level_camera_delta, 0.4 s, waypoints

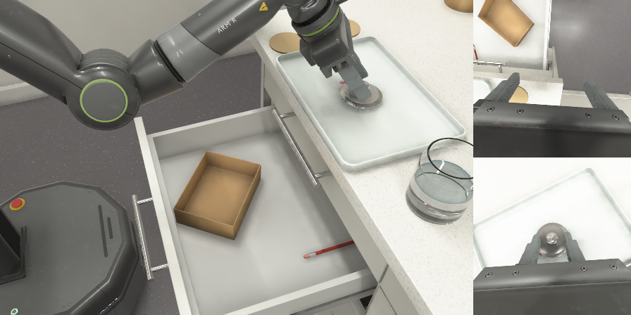R 184 439 554, 58 81 -6, -9 0 -100, 40. L -24 408 779, 0 100 0, -31 0 95, 110. Camera 761, -2 74 67, 100 3 0

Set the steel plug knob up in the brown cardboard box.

R500502500500500500460 L499500499500500500500
